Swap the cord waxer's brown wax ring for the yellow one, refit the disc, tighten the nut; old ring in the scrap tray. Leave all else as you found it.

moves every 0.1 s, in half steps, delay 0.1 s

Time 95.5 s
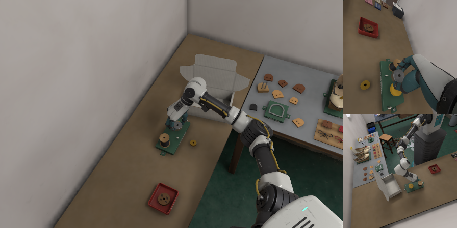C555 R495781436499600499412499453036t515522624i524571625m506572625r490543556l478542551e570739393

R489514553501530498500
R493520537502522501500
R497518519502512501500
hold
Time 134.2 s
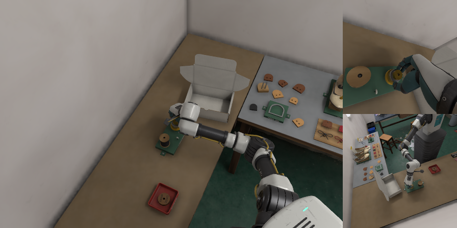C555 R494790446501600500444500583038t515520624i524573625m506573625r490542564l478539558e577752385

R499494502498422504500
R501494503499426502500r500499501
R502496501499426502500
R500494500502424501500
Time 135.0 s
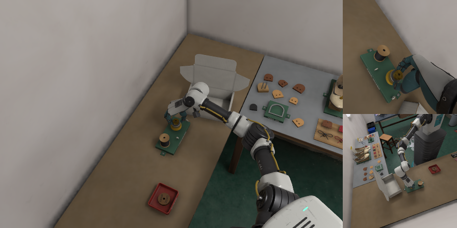C555 R494790447500600500400500492038t515520624i524573625m506573625r490540566l478539559e569743391

R501494494502468501500
hold
R504496496
R504496497500500500500
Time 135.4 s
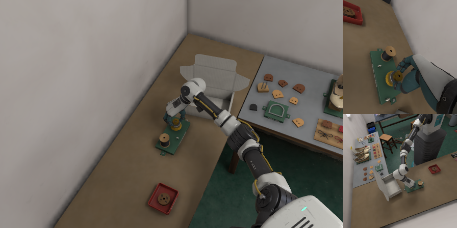C555 R493790447500600500406500467038t515520624i524573625m506573625r490540566l478539559e558743390

hold
hold
hold
hold
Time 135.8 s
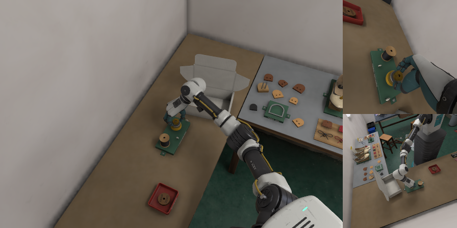C555 R493790447500600500406500467038t515520624i524573625m506573625r490540566l478539559e558743390

R504496497500502500500t500510500i500490500m501490500
R504496497500504500500t500504500i500498500m500498500
R504496497501508498500t500504500i500496500m500496500
R502494496501512498500i500499500m500498500
R502494496500524500500t500507498i500495499m500495498r500500499
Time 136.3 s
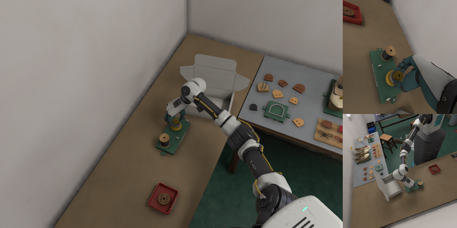C555 R493790447500600500405500469029t515525624i524569625m506569625r490540566l478539559e559743390

R504496497500536500500t501512497i499493498m500493498r500500497l501500497
R505496498500554500500t501515496i499492498m500493497
R505496498502568501500t502513497r500500497
R505496498502574501500r500500497l501501498
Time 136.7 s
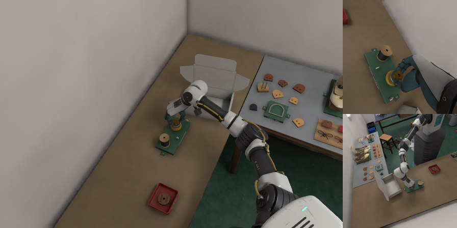C555 R493790447501600500400501491025t515527624i524567625m506567625r490540564l479539557e569743391

R504496497500576500500l501501498
R504496497500576500500r500500497l500501498
R504496497500576500500
R503496499502582501500i498491498r500500497l500500498
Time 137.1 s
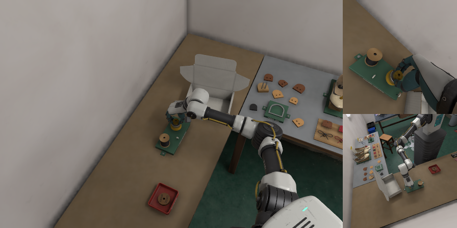C555 R493790447500600500408501540024t515528624i524567625m506567625r490540561l479540555e581740391

R503496499501594498500
R501496498501606498500r500501498l500501498
R501496498501616498500
R503496499501620498500
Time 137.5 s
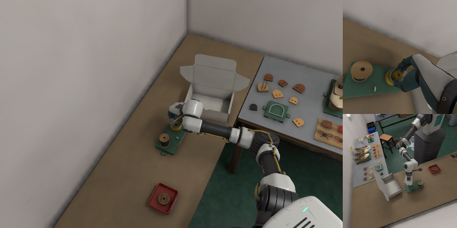C555 R493790447500600500447500585025t516528624i524567626m507567625r491540558l479540553e576752385

R503496499501624498500i499492498r499501499l500501499
R501496498501624498500
R502496496501620498500
R502496496502614496500t501514496i499494498m500496499r500501499
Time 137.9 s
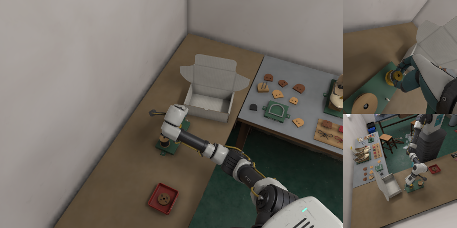C555 R493790447499600499525501597025t515526624i524566625m506565624r490542557l478542551e549764374

R502494496502602496500
R502494496501590498500
R504494497500572500500
R504494497500556500500i498493498m499494498
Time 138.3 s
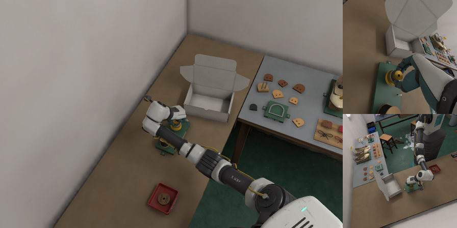C555 R493790447500600500581500558025t514527624i524567625m507567625r490542556l478542551e525754371

R504494497501536498500
R504494497500518500500
hold
hold
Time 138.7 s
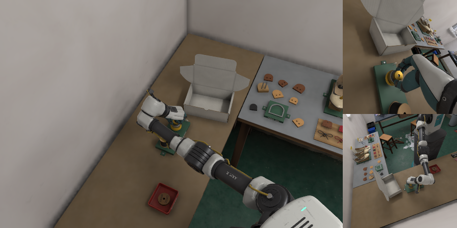C555 R493790447500600500594500533025t514527624i524567625m506567625r490542556l478542551e516742372

Rt503513497
hold
R504494496
hold
